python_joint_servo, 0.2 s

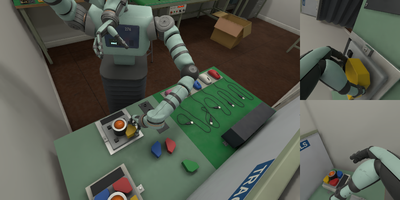R joints 140 45 -90 131 109 -111 -134, 380 3 460, 68 51 -53, 60 -80 0, 81, tips 13 -10 103, 18 89 104, 3 90 105. L joints 66 37 -73 70 143 -80 -102, 480 67 64, 25 -34 -91, 84 54 4, 38, tips 12 -5 105, 13 -74 106, 6 -38 52. Torso joints 358. Base. Camera 824 80 742, -62 11 -78, 5 99 9
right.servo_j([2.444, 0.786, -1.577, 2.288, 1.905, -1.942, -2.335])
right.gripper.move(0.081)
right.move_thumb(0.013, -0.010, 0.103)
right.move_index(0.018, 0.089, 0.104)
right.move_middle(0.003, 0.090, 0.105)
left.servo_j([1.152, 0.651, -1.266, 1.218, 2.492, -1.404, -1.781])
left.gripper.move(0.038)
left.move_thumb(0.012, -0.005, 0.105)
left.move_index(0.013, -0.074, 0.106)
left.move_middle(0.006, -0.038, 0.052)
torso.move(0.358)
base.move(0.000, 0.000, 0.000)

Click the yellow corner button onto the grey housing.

left.servo_j([1.155, 0.654, -1.265, 1.222, 2.494, -1.407, -1.777])
left.gripper.move(0.023)
left.move_thumb(0.012, -0.018, 0.104)
left.move_index(0.014, -0.060, 0.105)
